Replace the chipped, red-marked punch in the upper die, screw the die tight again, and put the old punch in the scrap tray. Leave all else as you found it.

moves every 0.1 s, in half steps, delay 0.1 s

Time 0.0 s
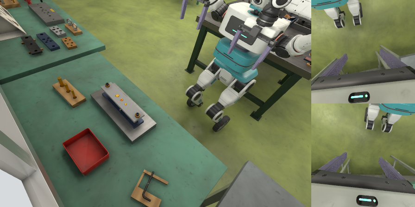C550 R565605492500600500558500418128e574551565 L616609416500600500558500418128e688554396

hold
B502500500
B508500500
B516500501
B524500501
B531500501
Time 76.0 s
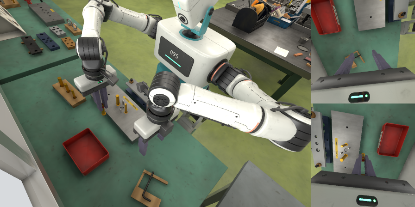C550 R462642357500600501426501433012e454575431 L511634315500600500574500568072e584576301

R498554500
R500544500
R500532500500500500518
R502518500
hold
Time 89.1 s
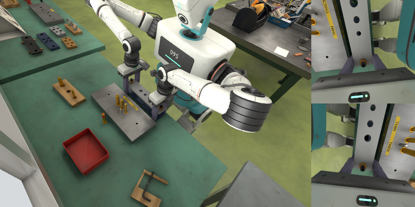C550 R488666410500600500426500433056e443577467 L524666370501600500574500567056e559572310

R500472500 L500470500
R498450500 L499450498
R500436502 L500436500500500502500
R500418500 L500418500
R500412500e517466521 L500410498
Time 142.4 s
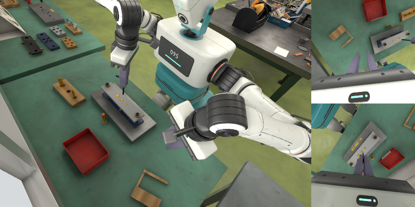C550 R485617368492600504471501404005e461561433 L521621313479594528450466579026e604587299

R557494436499510506500
R543494451499508504500
R529496468500506502500
R514500485
hold
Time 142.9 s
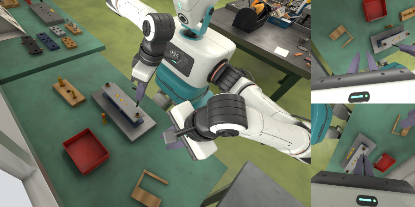C550 R499616352487599506462501407005e478561417 L521621313479594528450465579026e604587299

hold
hold
hold
R498522501
R495544503
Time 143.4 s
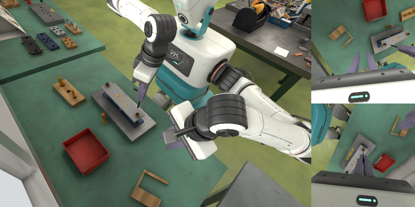C550 R500616352487599505462500407005e478561416 L521621313479594528450465579026e604587299

R496546501e487510501
R498536500
R500522500
R500510498
R501504494
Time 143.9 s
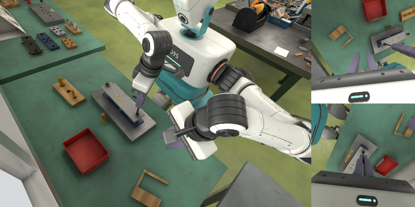C550 R499626352487599506462500407006e475563416 L521621313479594528450465579026e604587299

R504504493
R506504500
R507504506
R501504502497500495500
R496504499498500491500
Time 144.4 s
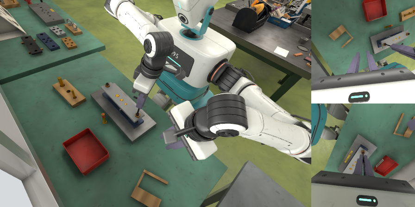C550 R500626352487599505462499407005e475563416 L521621313479594528450465579026e604587299

R494504499497500487500
R493504502495500486500
R493506502493498488500
R493506502494498490500
R495510503498500493500
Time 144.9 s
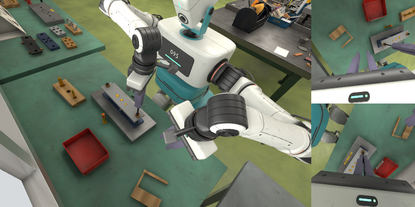C550 R498626352497600501462500407005e469565420 L521621313479594528450465579026e604587299

R496512501
hold
hold
R498512501502518500500
R498512501502534500500
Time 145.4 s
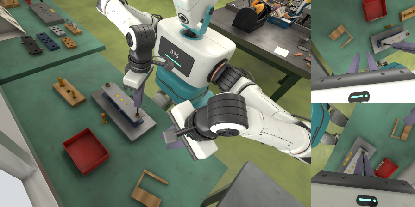C550 R498626353501600499462500407005e467566421 L521621313479594528450465579026e604587299

R498512501501540502500
R498512501501542502500
R498512501502542500500
R498504501502542500500
R498504501501542502500
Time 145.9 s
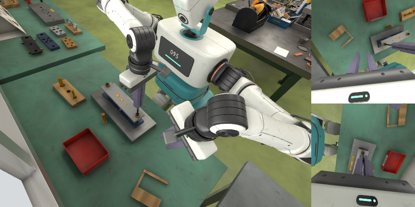C550 R498627353501600499432500427006e468565422 L521621313479594528450465579026e604587299

R500504502500540502500e509484504
R500500500500486500500
hold
hold
hold
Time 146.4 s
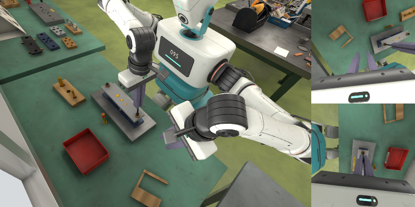C550 R498627353501600501426501433006e469564422 L521621313479594528450465579026e604587299

hold
R498502501500516500500
R498502501498530501500
R498504501498536501500
R500504502500534502500
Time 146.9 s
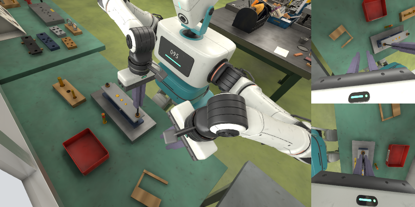C550 R498627353501600500418500443007e469563422 L521621313479594528450465579026e604587299

R500504500500522502500
R500502500500510500500
hold
hold
R500500500498466501500
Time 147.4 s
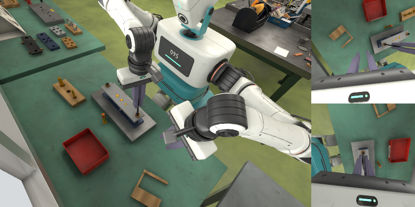C550 R498627353501600500411501454009e469562423 L521621313479594528450465579026e604587299

R498496500498436501500
R498490500500448502500
R498484500500472500500
R500480500500488500500
R498478500498496500500 L495500503501504502497
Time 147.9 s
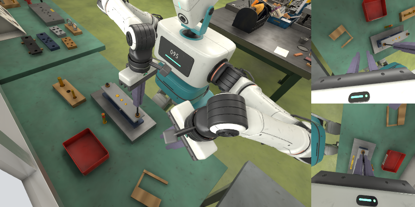C550 R497625353500600500435500424006e468564422 L521621313479594528450465579026e604587299

R491466502491486496500 L478496523504524516497
R482458508481470487500 L455492546505546530500
R467474514466450481500 L437490560506560543500
R456496518450434477500 L431488567506566551500
R452506519441428481500 L428486571502566558500
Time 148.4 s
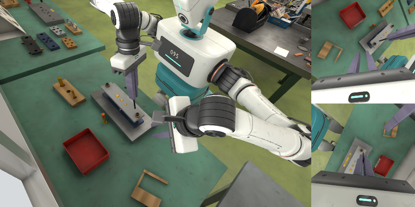C550 R492618355513597481460488409005e458566433 L511619323469586541492455589023e602589298

R451504521435430488500 L428484571501562562500
R451502521431434497500 L431484569498558565500e477524494
R451500523427438502500 L431484567495554569500e479526495
R453498521428448507500 L437484560494546564500e472528495
R458498518434458508500 L447488553494538556500
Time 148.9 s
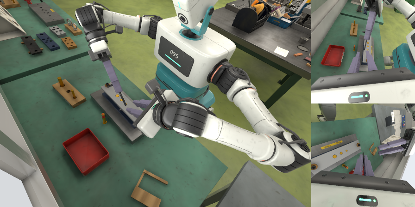C550 R479618361544569443514432428005e438595466 L491615343452563562563475573023e595596296

R467498514450470508500 L463490538495526544500
R479500509467482508500 L476494523496516530500
R491500504482492506500 L489496512498506516500
L497500503499502504500
hold
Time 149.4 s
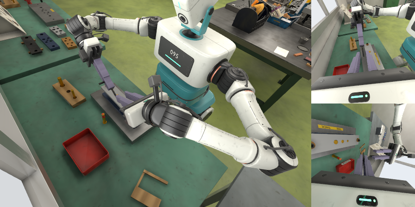C550 R472618364553550431530413460005e439612480 L483613350447550569579500561023e590602295

hold
hold
L500500500
L498502501
L485514517
L475526533
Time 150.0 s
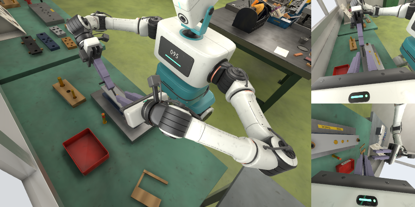C550 R472618364553550431530413460005e439612480 L483613351448550569579500561023e590602295

L469530540
L470530538
L478522530
L487516519500498500477
L493508511
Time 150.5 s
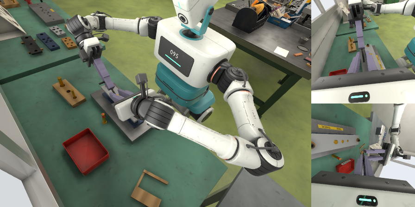C550 R472618364553550431530413460005e439612480 L476620360448550569580499561023e582604295

L497502503
hold
R498500500500500500500 L501500502
L501500502
hold
hold
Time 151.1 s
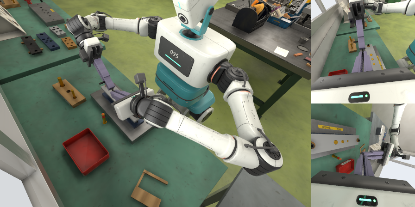C550 R472618364553550431530413460005e439612480 L475621361447550568578499562006e581604295

hold
R500500500500500500519
hold
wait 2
R500500500
hold
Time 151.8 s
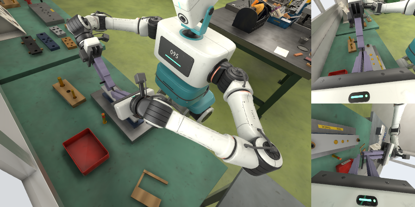C550 R472618364553550431530413460024e439612480 L475621361447551568579500561006e581604295

R491490512e500488506
R475474535500498500500e504484526 Le502494500
R460470562507498504540
R456478584519500513540
R459490597531500522540 L508504484499490487500
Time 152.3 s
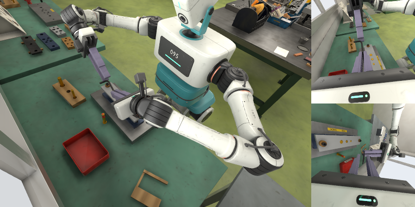C550 R466613374552554434533416457024e440608485 L475621361447550569579500561006e581603295

R463502606540500531540 L526508455497472464500
R465510613544500536534 L542508432493454447500
R465512615546500537500e508452510 L550510418491442440500
R463510614549500535500e508458510 L552510410490432444500
R463508614549500535500e507460504 L553510406489424448500
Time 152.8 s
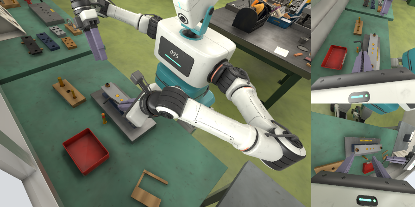C550 R456614404530587461553451431070e442597492 L485623345451574545545477586006e587593296

R464506610547500535500e512458511 L555510407487420455500
R466504601542500531500e517454521 L555506407484416465500
R474502580533500525500e522452526 L555504405482414473500
R481502557524500519500e523456524 L555504407480412481500
R489502534516500510500e517468515 L555508407478412490500
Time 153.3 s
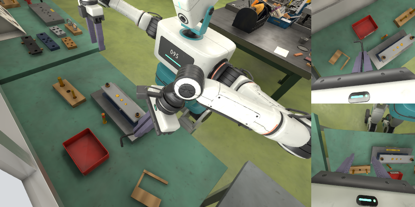C550 R447615430504600495560494420070e446585498 L500625319463593498463486592006e595580299

L555514405473412499500
R500500502 L549536413474422504500
L534568432480442507500
L520590455486464507500
L506596477e496528491
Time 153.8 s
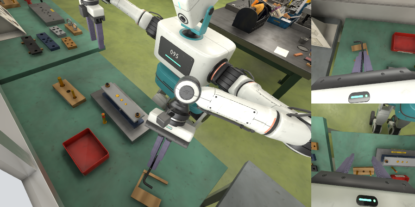C550 R446615433501600500560500420070e448581499 L512636297477588458412500548006e598580300

L498582491
L497558497
L498534500
L500514500
hold
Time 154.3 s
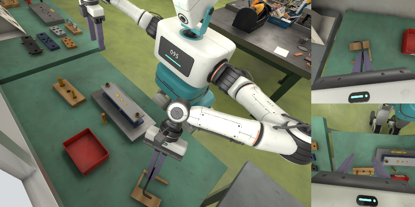C550 R446615433501600500560500420070e448581499 L512653294477587456411500545006e597586298

L502500500500498500500
hold
L500498500500500500500
hold
hold
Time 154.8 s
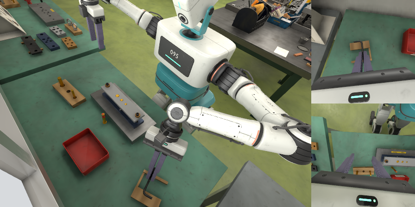C550 R446615433501600500560500420070e448581499 L512653294478587456410500544006e597586298

L500500500
L500504500
L500520500
L500538502
L498540501500502500500
L498532500
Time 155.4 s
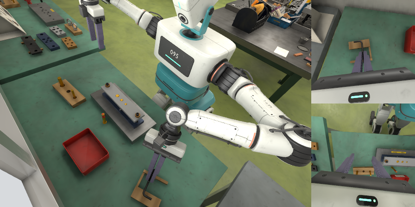C550 R446615433501600500560500420070e448581499 L512659294478587456410500545006e596588297

L500526500
L500520500500500500516
L500512500
hold
hold
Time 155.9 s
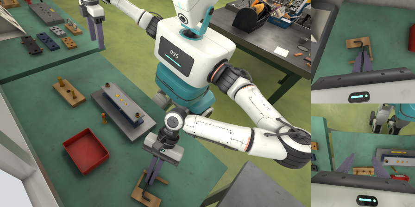C550 R446615433501600500560500420070e448581499 L512664294477587456411500545006e595590297

L500500500
hold
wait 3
L500464500e507482504
L500428500e513468507
L500404500e512466509
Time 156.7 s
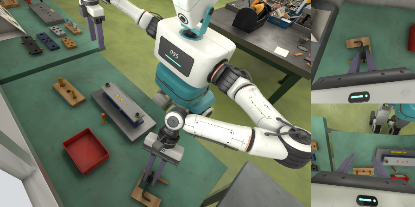C550 R446615432501600500560500420070e448581499 L512661294477587456411500545022e596589297

L500398502e508464510
L491398510502500499500e493458513
L480404524505500497508
L461430548510502494500
L443458568515502491500
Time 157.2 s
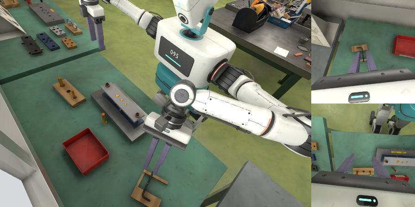C550 R446615433501600500560500420070e448581499 L510634297478588458411499545022e595578300

L434484580518502488500
L431500586518504488500e402470527
L431506586517504490500
L431506586517504492500
L431504584518504492500
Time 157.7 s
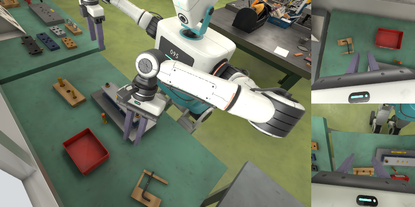C550 R446615433501600500560500420070e448581499 L492629319487595472412501548030e570569307

L431504584519504490500
L431504586519504490500
L431504586518504492500
L431506584518504492500
L434512580518504494500
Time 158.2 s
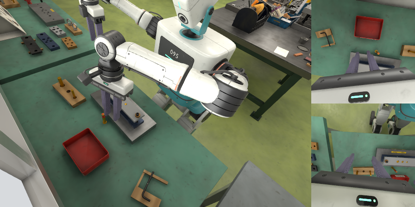C550 R446615433501600500560500420070e448581499 L473630343496599490414501551030e545570319

L452536560513504497500
L473558534507502498500
L487556511
L495540503
L500518500
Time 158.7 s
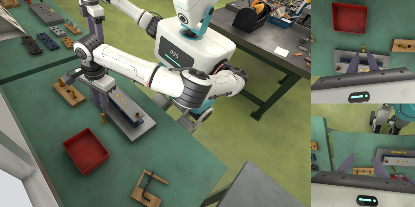C550 R446615433501600500560500420070e448581499 L462641357500600500415500553030e531578329

L500506498
hold
hold
hold
L500520500
L498540501
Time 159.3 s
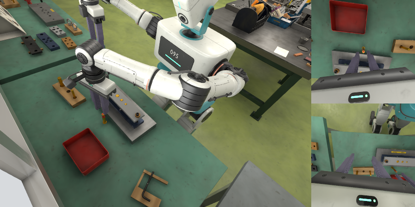C550 R446615433501600500560500420070e448581499 L462643356500600500415500553030e531579328

L498546501
L500540500
L500532498e501508496
L500524500502500500470
L500512502
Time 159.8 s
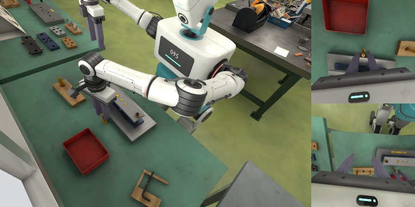C550 R446615433501600500560500420070e448581499 L462654356500600500415500553030e531583327

L500504500
hold
hold
hold
hold
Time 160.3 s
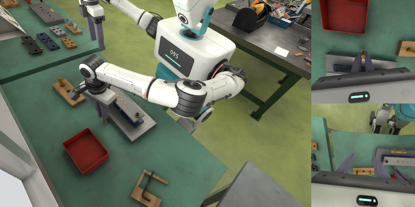C550 R446615433501600500560500420070e448581499 L462655357500600501415499553012e531584326

hold
L500462500
L500422500
L500396500
L500390494
L499400471
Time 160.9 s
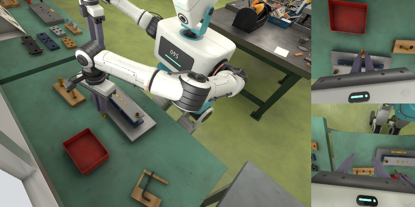C550 R446615433501600500560500420070e448581499 L461641356499600501415499553012e532578328

L498420442
L495456412
L494490393
L494514387
L494528393
